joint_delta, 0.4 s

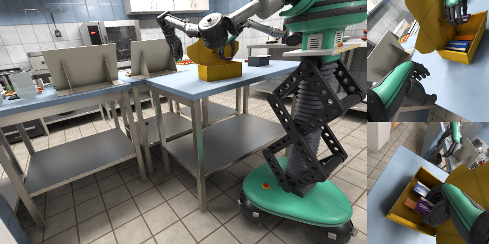R joints 49 17 -48 96 56 -78 -15, 469 48 979, 1 -2 -100, 36 93 -2, 37, tips 15 18 124, 21 70 125, 4 71 125, -13 70 122, -28 67 109. L joints 44 52 -21 77 83 -82 -47, 541 366 1014, 0 0 -100, -62 78 0, 56, tips 15 -11 125, 21 -82 125, 4 -82 125, -13 -83 122, -28 -85 109. Torso joints 328. Base. Camera -406 992 1117, 77 -50 -40, -58 -81 -9

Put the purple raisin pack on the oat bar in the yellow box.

R459463466377489609396485t499512498i500493498m500497499r500497499l500500500 L500500500499501500499501t500500500i500500500m500500500r500500500l500500500 B500500500
